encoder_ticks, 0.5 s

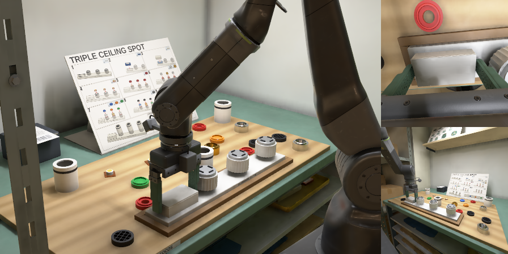R joints -39 31 108 0 41 33, 395 188 58, 0 0 -100, 9 -100 0, 101. Torso joints 469. Base. Camera -293 792 574, 68 -64 -36, -68 -73 1
1606,2395,3275,2051,2520,2429,101,469,0,0,2048

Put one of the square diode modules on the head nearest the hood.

1634,2356,3199,2050,2634,2401,61,469,0,0,2048
